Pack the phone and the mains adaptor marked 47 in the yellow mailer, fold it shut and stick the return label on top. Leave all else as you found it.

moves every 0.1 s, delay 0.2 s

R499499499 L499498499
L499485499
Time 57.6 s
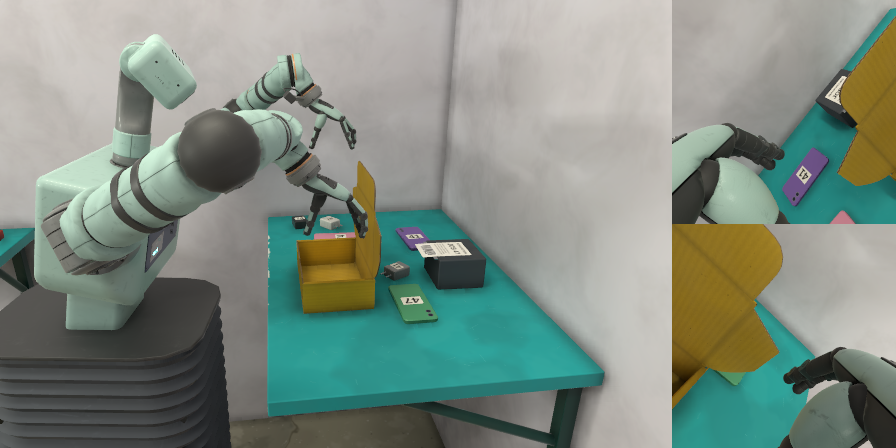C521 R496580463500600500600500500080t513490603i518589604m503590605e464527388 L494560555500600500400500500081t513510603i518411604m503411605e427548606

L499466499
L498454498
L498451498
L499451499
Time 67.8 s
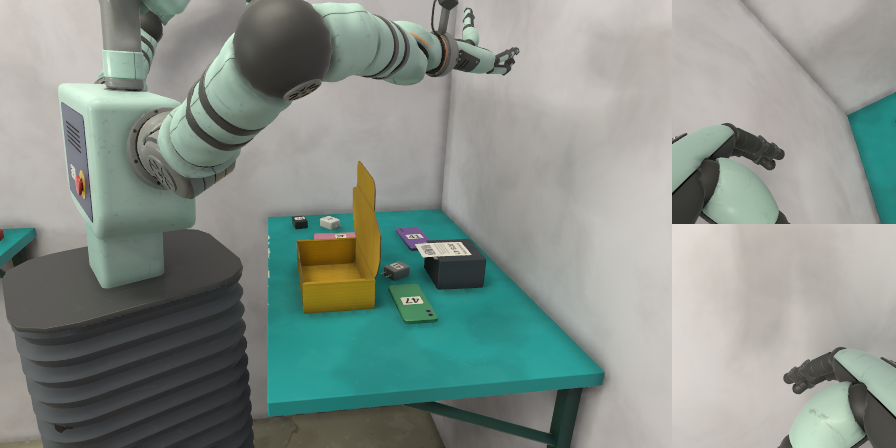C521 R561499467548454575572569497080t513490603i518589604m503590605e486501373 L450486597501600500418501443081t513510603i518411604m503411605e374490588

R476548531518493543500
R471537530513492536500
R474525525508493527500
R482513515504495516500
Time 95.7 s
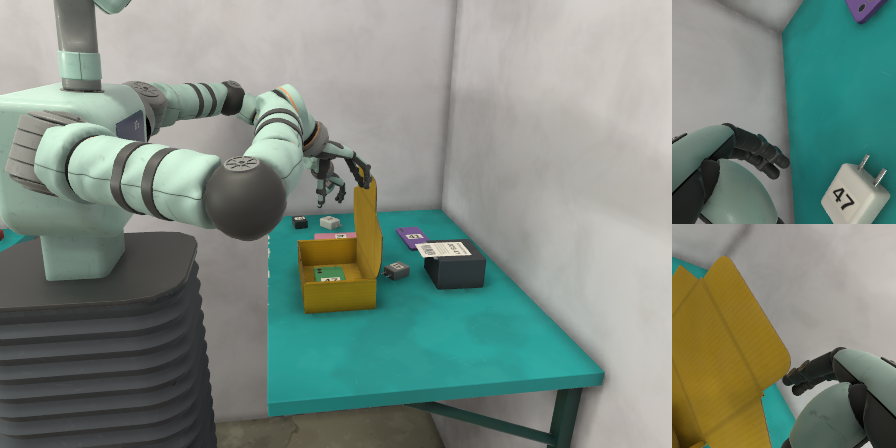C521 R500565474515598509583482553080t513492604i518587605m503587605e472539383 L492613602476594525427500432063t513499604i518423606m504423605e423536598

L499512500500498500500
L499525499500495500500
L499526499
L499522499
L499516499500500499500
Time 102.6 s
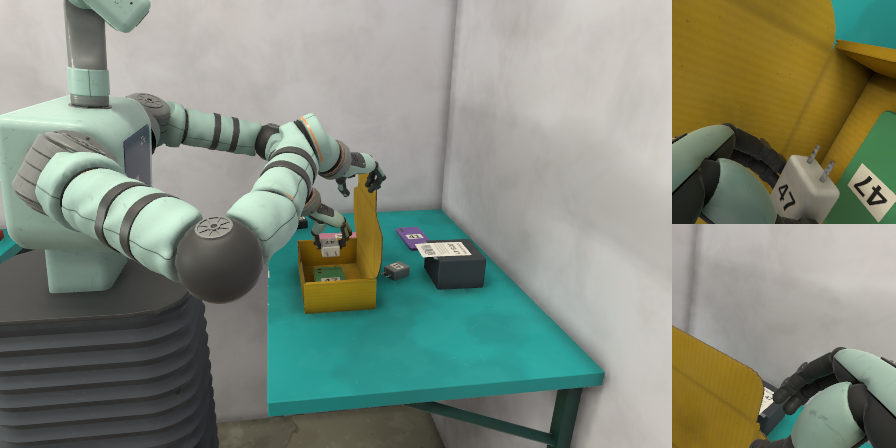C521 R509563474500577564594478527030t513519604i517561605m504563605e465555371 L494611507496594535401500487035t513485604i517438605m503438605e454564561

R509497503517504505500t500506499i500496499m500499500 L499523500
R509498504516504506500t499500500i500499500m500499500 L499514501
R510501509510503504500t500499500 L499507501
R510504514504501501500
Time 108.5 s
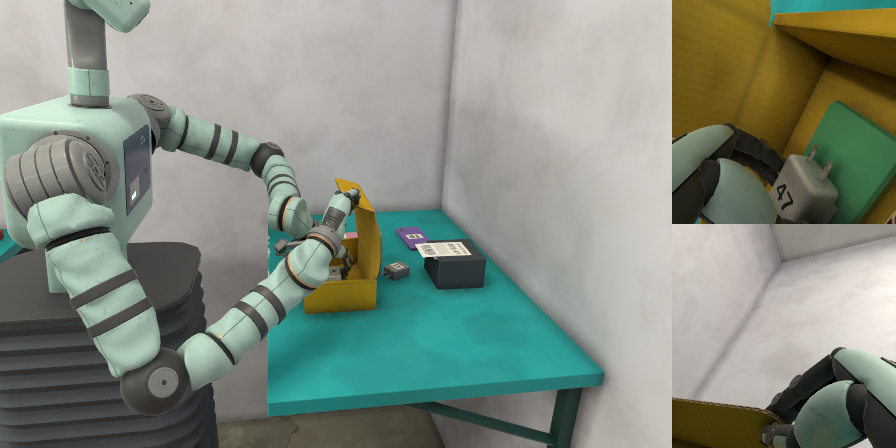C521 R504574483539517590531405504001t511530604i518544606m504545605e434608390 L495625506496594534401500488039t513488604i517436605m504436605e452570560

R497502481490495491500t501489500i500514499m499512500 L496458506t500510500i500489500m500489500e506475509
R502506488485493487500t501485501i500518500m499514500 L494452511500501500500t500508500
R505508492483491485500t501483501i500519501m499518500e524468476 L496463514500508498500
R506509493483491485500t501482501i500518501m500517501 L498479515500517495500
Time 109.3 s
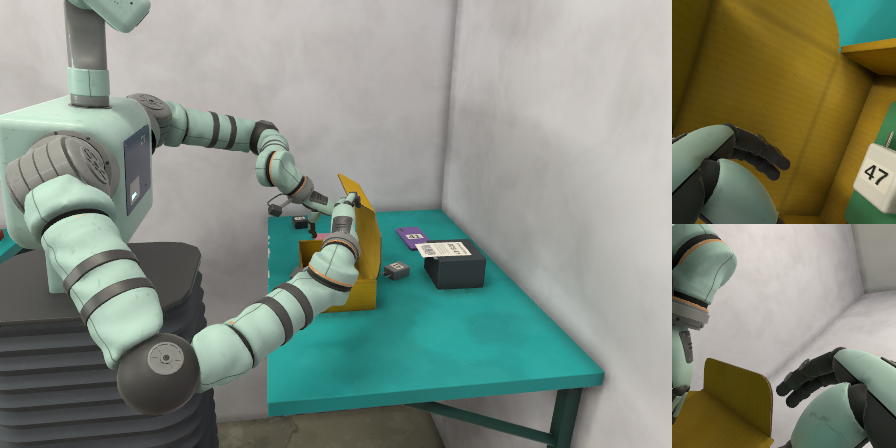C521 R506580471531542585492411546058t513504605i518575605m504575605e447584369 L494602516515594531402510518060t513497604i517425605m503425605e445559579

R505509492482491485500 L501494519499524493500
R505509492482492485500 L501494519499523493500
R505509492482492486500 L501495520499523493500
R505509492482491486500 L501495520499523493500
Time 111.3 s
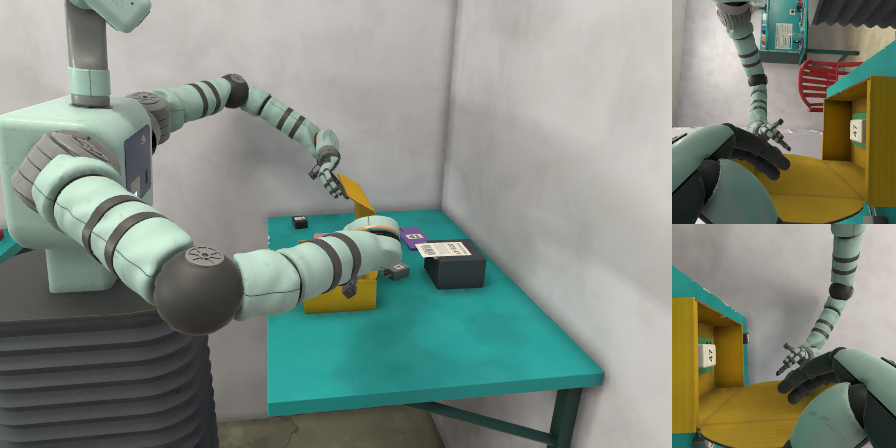C521 R512591463538568562443464574060t513503605i518576606m504576605e461559367 L500592553553568450536536586060t513497604i517425605m503424605e425531597

hold
hold
R507499503500500499500 L509499496500500499500
R514499506500501498500 L517498493500501498500
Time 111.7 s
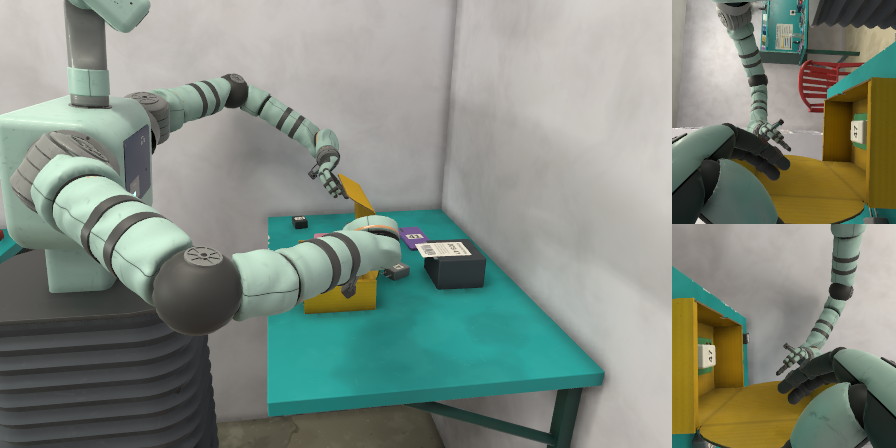C521 R512591463538568562443464574060t513503605i518576606m504576605e461560367 L500591553553569450536536586060t513497604i517425605m503424605e425531597

R513499510500501498500 L518498489500501498500
R509498513501500498500 L515498486500500498500
R503498515 L508498484
R497498516 L502498483
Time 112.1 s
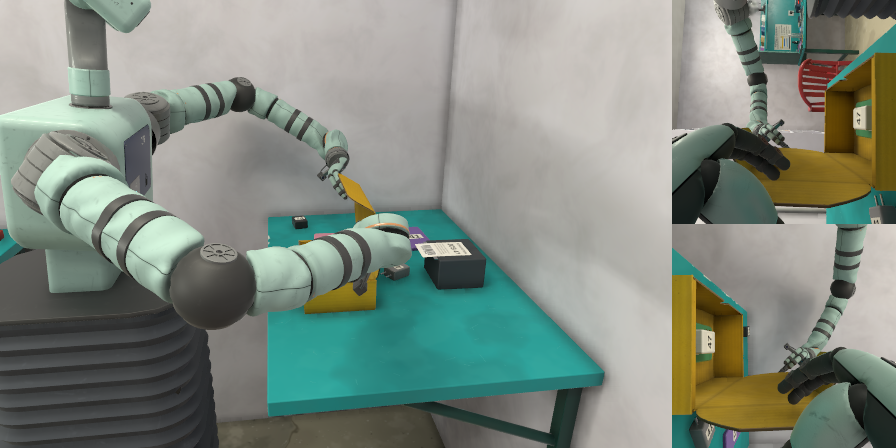C521 R517592467540567562443465574060t513503605i518576606m504576605e463560371 L507591550554567449538535586060t513497604i517425605m503424605e430533594

R496498515 L500498482e507499495
R496498514499502500500 L500498483500498499500e505496496
R497499510499511500500 L500499487500490499500e493496504
R497499507500520499500 L498499492500481500500
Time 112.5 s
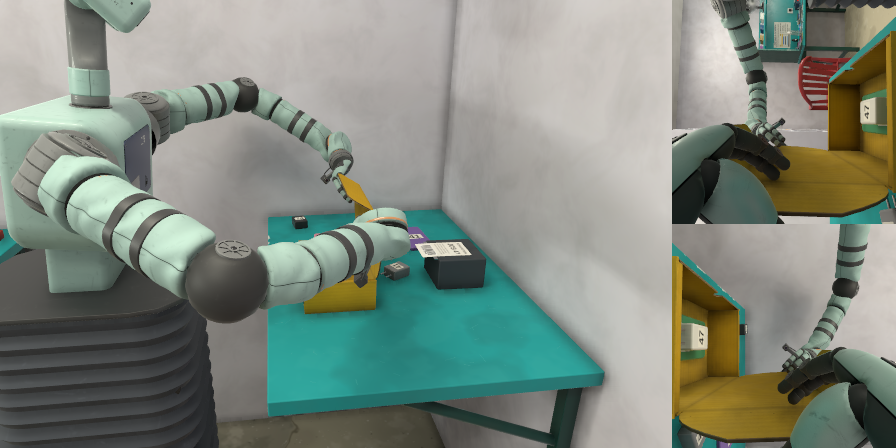C521 R517591474541567562443465575060t513503605i518576606m504576605e467561376 L509591541555567450537534586060t513497604i517425605m503424605e433532592

R493498505500522499500 L494498494500478500500
R489497506500520500500 L492497494500479500500
R490496507501518500500 L493498493500481500500
R493496505501518500500t501508501i500497500m500498500 L495499493500483499500
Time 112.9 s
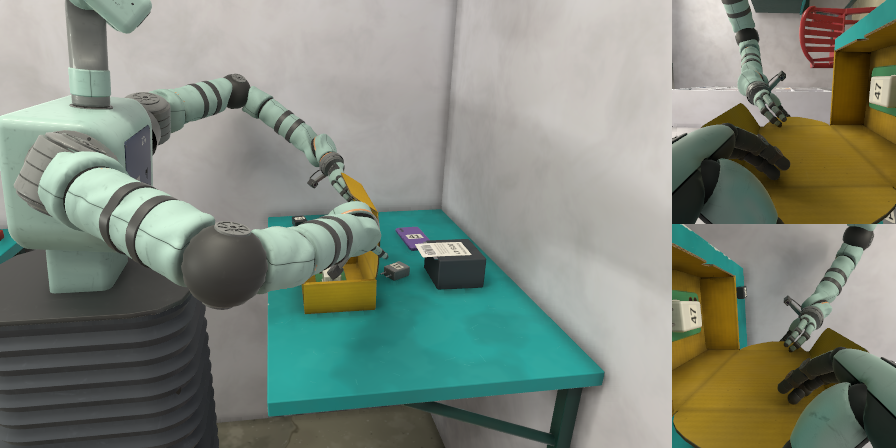C521 R516592477556567548465466588061t512501605i518576606m504576605e466555373 L509591539566567466513534593061t512498604i517425605m504425605e427531596

R495497504500518500500t501517500i500492500m500495499 L495499492500484499500t501495501
R495498505499517500500t501525499i500488499m500493499 L495499491500484500500
R494499506499516500500t501520500i500492500m500495500 L495499489500485500500t502493501
R494499507499515500500t500496500i500507500m500504501 L496499488501486500500
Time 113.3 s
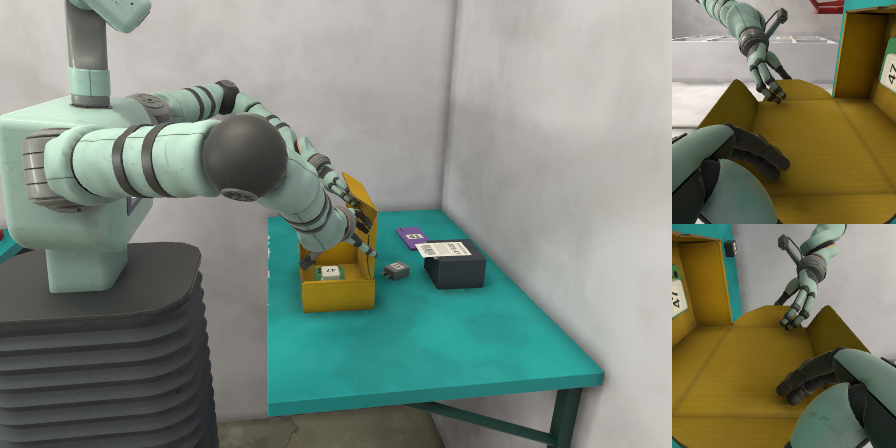C521 R513591479568567530493465593050t512507604i518568605m504571605e473525385 L506591537573567488485534593064t511501604i517425605m504425605e417539602

R495499507499514500500t500487500 L497499490500486500500t503492501
R495499507499514500500t500486499 L498499492500486499500
R495499508500513500500t501492500 L498499492500487498500t503494500
R495499508500512500500t502496500 L498498491500488498500
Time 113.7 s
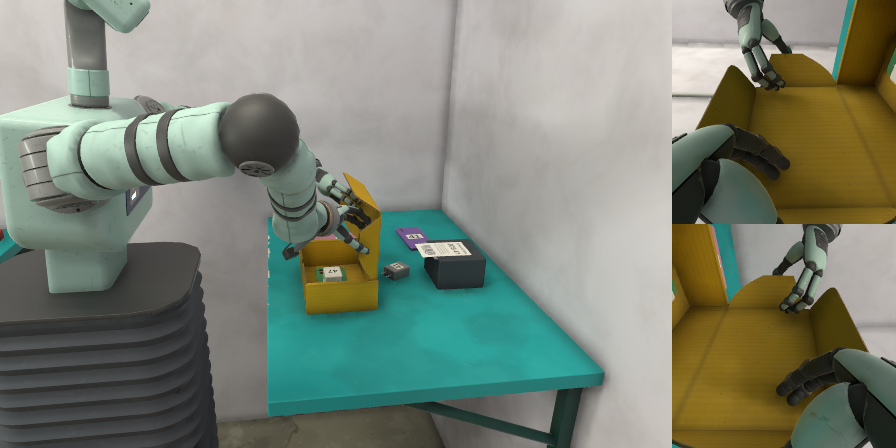C521 R511591481573567514513466593060t512501604i518574606m504575606e476523394 L505591534573568504465533588060t512497605i517425605m504425605e412559602

R494499508500508500500t502500500e505503518 L498498490500491499500t502496500
R493499509500504500500t502503500 L497498489
R493499509t502504501 L497498489t501498500
R494498509t502505501 L497498489t500499500
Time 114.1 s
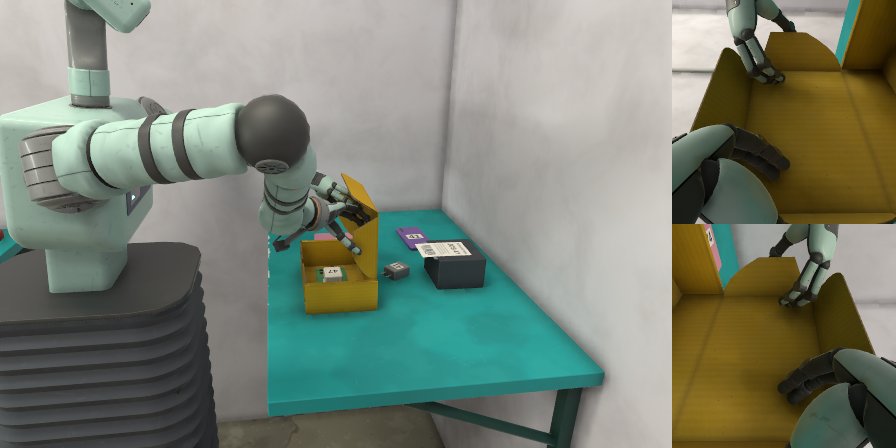C521 R510591483574567506524466591065t512497604i518575605m504575606e478524400 L504591531573567513455533583057t514495604i517425605m504425605e412568599

R495498510t502505501 L498498489
R496499509t502505500 L499498488
R497499509t502505500 L500499488t500499501
R498498509t501505500 L500499489
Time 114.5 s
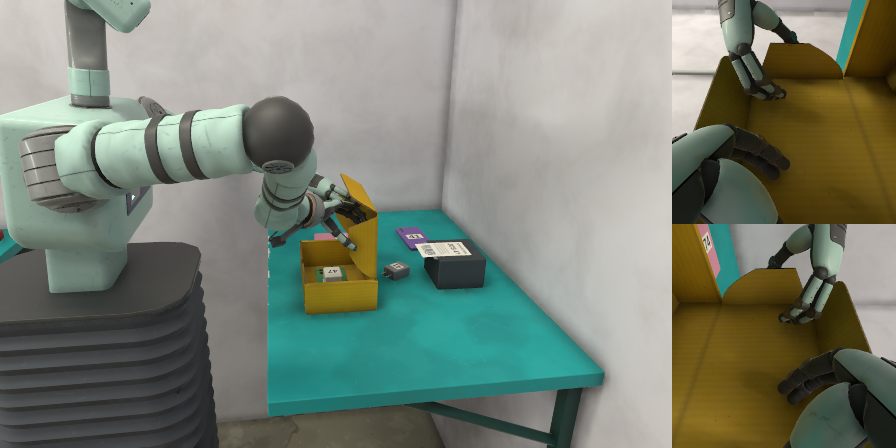C521 R507591488574567505525466591062t513500604i518575605m504575606e479526405 L503591526573567513455533583059t513496604i517425605m504425605e415572596

R499498510t501505500 L501498489
R498498508t501505500e501499509 L501498491
R488495496e499494500 L488495500t502497500
R476491482 L473491511
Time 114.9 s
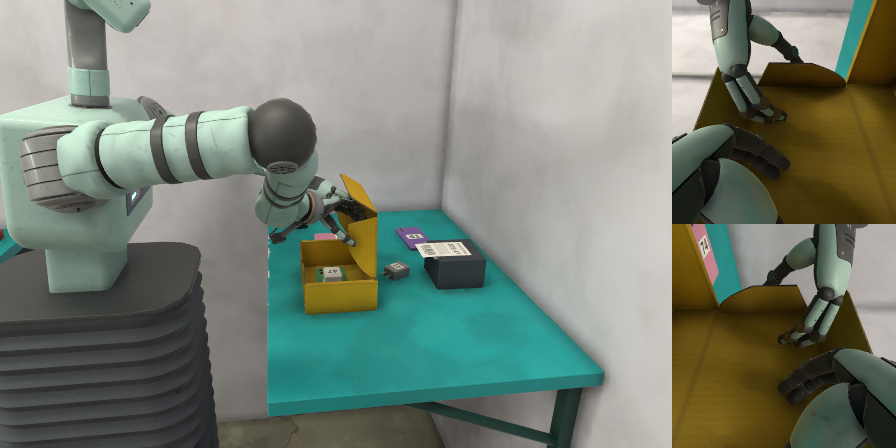C521 R507591492574567505525466591060t513502604i518575605m504575606e479526409 L504591522573567513455533583061t512498605i517425605m504425605e418574594

R472488474501500502500 L467488517498499501500
R476488471502500505500t500501501 L469489521497499504500
R489490467505501514500t499498501e487482460 L481490526492500513500t499501500
R501492466509501524500t499497500 L493492531485500522500t499502500
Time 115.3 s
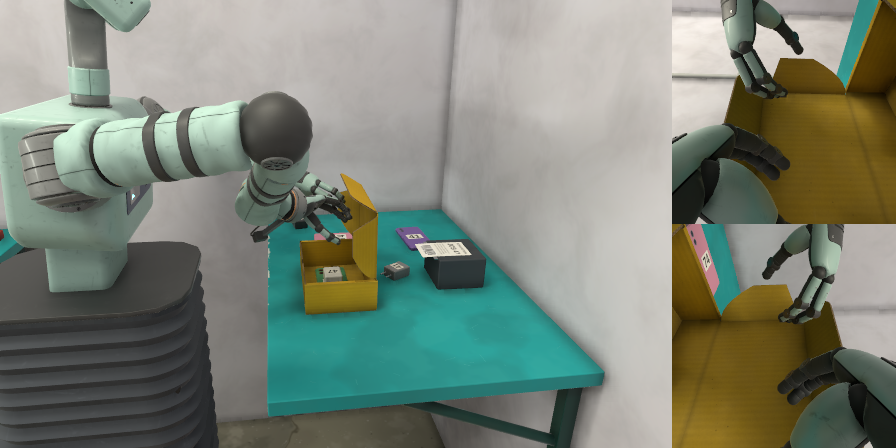C521 R498588485573569506525465590057t514506604i518575605m504575606e478524403 L493588528572568512454534582058t514495605i517425605m504425605e409570599

R507492468511501526500 L500492531484499523500
R507491471510501523500 L501491528486498520500
R507493474509501522500 L501492526486498519500
R510495479509501523500 L506493524486498520500
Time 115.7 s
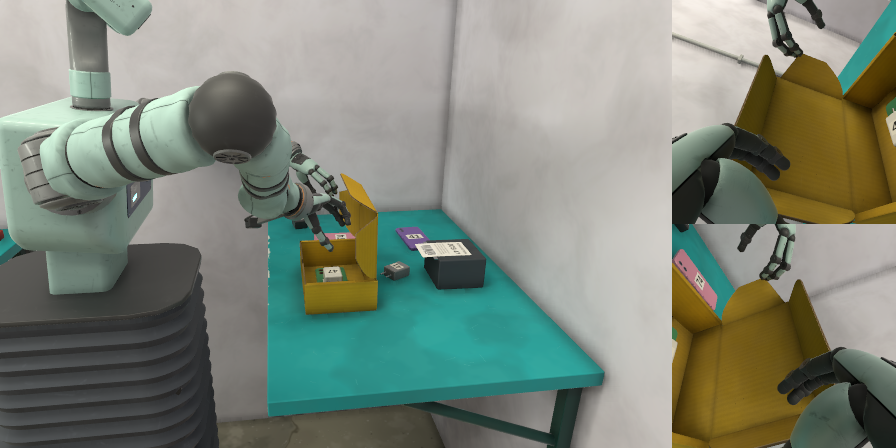C521 R498585470543589517540464585059t513503604i518575605m504575606e467516379 L489586541546589494442535574059t513496605i517425605m504425605e400541607

R514496483509501523500 L511494521485498520500
R521498489511501525500 L518497515483499522500
R529500495512501528500 L527500510481499525500
R535502500512501530500e518493533 L533502506481499526500e547523484
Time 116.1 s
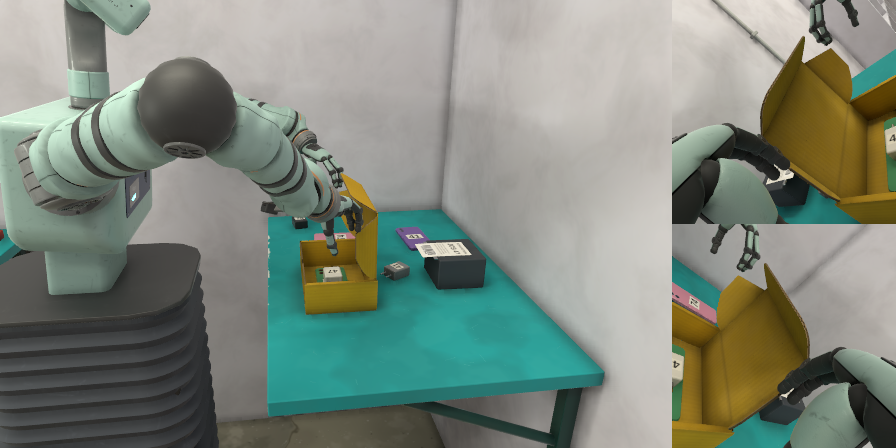C521 R504584463510595530553469579060t513503604i518575605m504575606e462512374 L493584550517595474430530564059t513497605i517425605m504425605e405540606

R537503503512501529500e523505536 L536503504482499525500e549523478
R525502502509500521500 L526501502487499518500e538520480
R509499501505500509500 L509501499495499508500e517511490
hold
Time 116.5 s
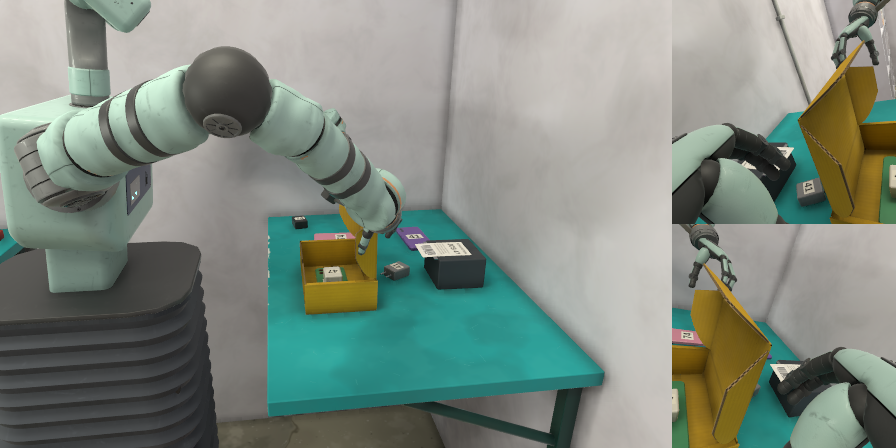C521 R517586464475586544564480575060t513503604i518575605m504575606e468510385 L506585552486586451421520558059t513497605i517425605m504425605e421548600

hold
L497498500
hold
hold
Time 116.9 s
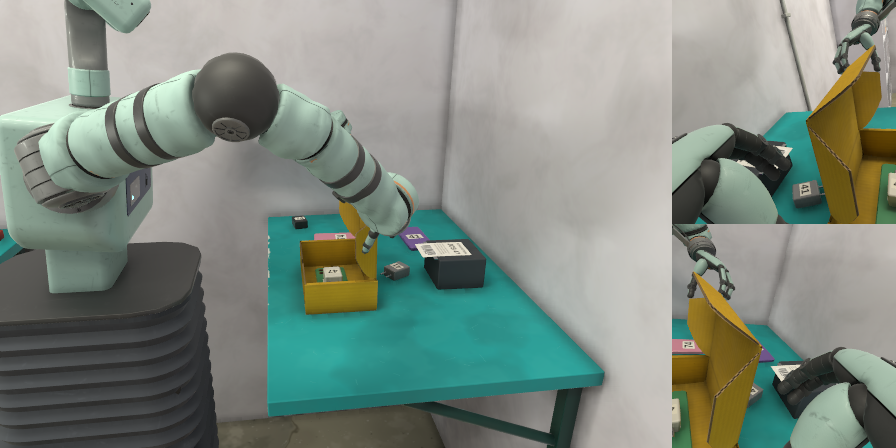C521 R517585464471584547565481574060t513503604i518575605m504575606e470512387 L506585552483584449420519557059t513497605i517425605m504425605e424551598

R501500499 L501500500
L500499500
hold
hold
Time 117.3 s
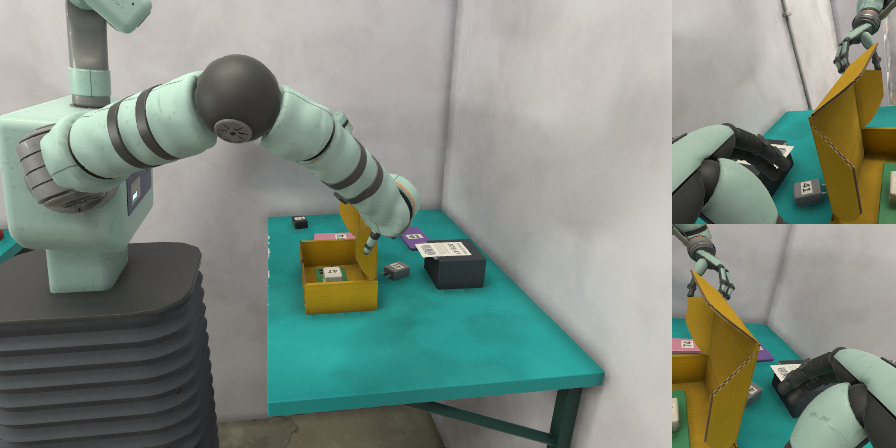C521 R518586464471584547565481574060t513503604i518575605m504575606e470512388 L507586552483584449420518557059t513497605i517425605m504425605e425551597

hold
R499499511499500501500 L502499487500500501500e506508495
R499498523 L504498475e511510492
R498498526500501501500 L504498472500500501500
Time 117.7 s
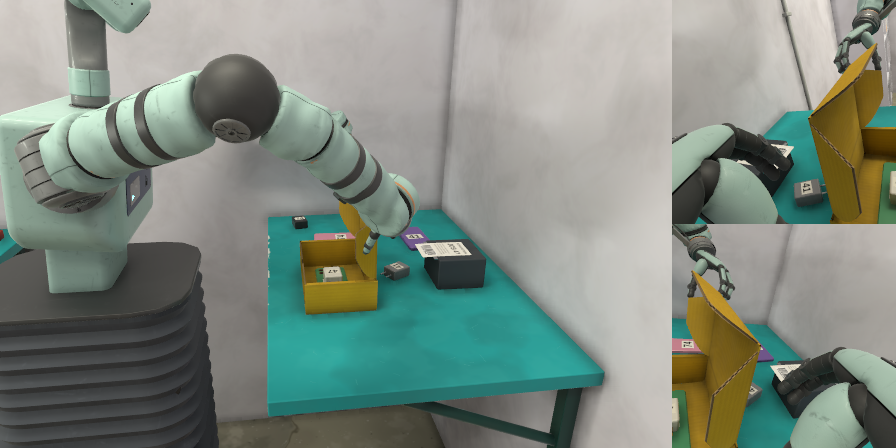C521 R517586466471584546565482574060t513503604i518575605m504575606e471512389 L508586550483584449420518557059t513497605i517425605m504425605e426552597

R496498524500501501500 L503498473500500501500
R494499520 L500498475500500501500
R494498518 L499497478
R494498516 L498498480
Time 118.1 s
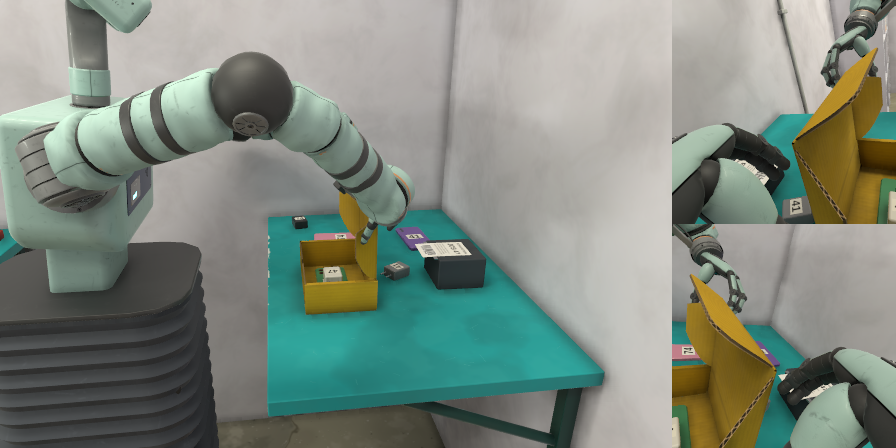C521 R516585477470584546565483574060t513503604i518575605m504575606e473512396 L509585538481584449419516557059t513497605i517425605m504425605e429553594

R494498515 L498499482
R495498513 L498499485
R494499510501500499500t501502500 L496499487500500498500t501499499
R487502504503499493500 L489501491499500492500
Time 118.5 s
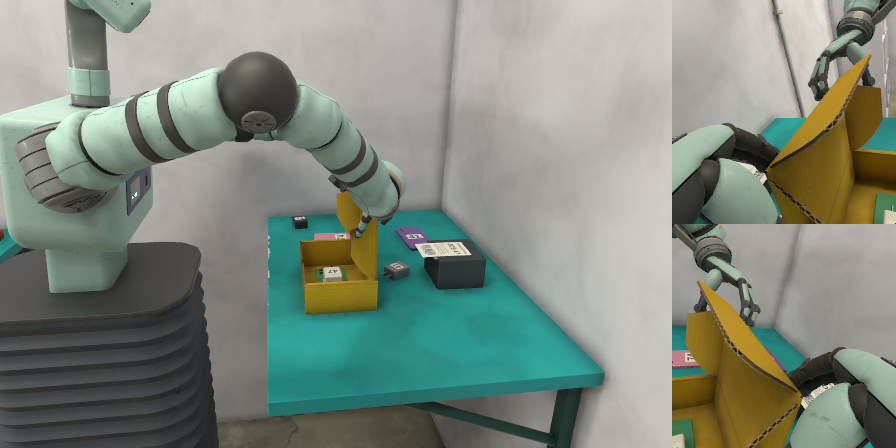C521 R515585483470584546565483574061t512502604i518575605m504575606e474512399 L509585531481584449419516557061t512498605i517425605m504425605e431554593

R480505499504499486500 L481504495499501486500
R477505497505499483500 L477505496499501483500t501498500
R477506496505499483500t501502501 L477506496499501482500
R478508496505498483500 L478508497499502482500e474514509
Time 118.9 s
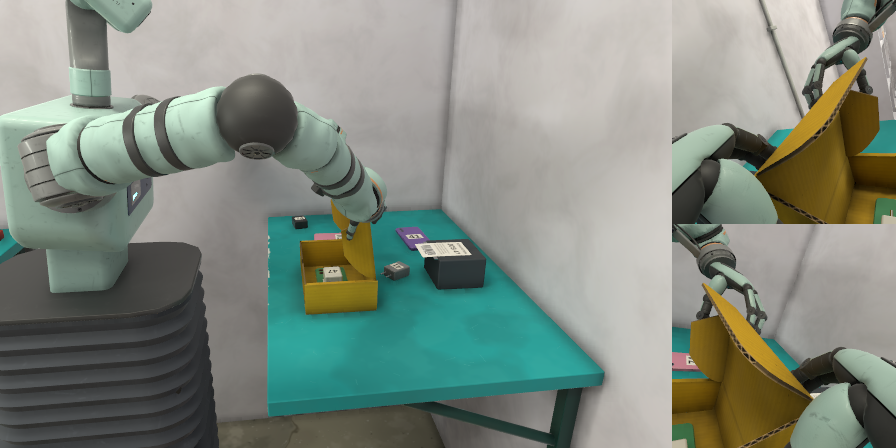C521 R508587485484585550560468573060t512503604i518576605m504575606e474523388 L503587528496586448424531557060t512498604i517425605m504425605e422557597

R479510497505498483500 L479510497499503483500t501498501
R480511497505498483500 L480511497499503483500
R481512497505498483500 L481512497500502482500i501501500
R482514497505497483500 L482514497500502482500
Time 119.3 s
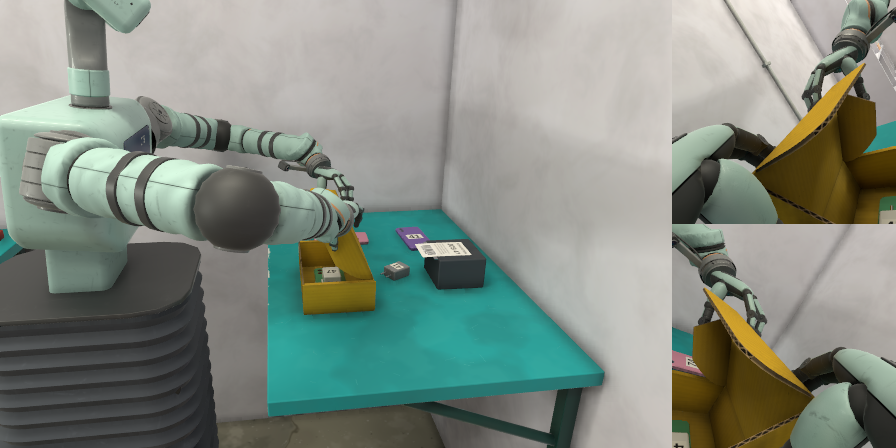C521 R499592484505583555547449572060t513503605i518576605m504575606e469546375 L494592527518583447438551559060t512497604i517424605m504425605e410564601

R483516498505497483500 L483516497500503483500
R485517498505497483500 L485517497500503483500
R486517498503496483500i500499500 L487517497501505483500t501499500
R490515498497490486500 L490515500506510488500i501502500
